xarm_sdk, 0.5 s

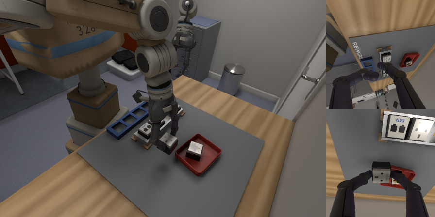R 496 -264 96, 20 -5 -98, 20 98 0, 36, tips 0 -25 145, 0 28 146. L 423 26 139, 9 -48 -87, 94 -26 24, 0, tips 0 0 146, 0 -12 108. Base. Camera 585 -581 497, -25 71 -66, 93 37 6
right.set_servo_cartesian([495.5, -263.8, 96.4, -179.8, 12.0, 168.4])
right.set_gripper_position(245)
right.move_thumb(0.0, -25.3, 144.8)
right.move_index(0.0, 27.7, 146.2)
left.set_servo_cartesian([422.9, 25.7, 139.3, 164.8, 25.0, 67.8])
left.set_gripper_position(0)
left.move_thumb(0.0, 0.1, 146.0)
left.move_index(0.0, -11.5, 108.2)
base.move(0.0, 0.0, 0.0)

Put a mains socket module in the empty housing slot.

right.set_servo_cartesian([479.2, -225.8, 95.1, -180.1, 11.6, 190.7])
right.set_gripper_position(147)
right.move_thumb(0.0, 14.0, 123.2)
right.move_index(0.0, -28.3, 109.2)
left.set_servo_cartesian([422.9, 25.6, 139.3, 164.7, 25.0, 67.8])
left.move_thumb(0.0, -0.1, 145.9)
left.move_index(0.0, -11.6, 108.4)
base.move(0.1, 0.0, 0.0)
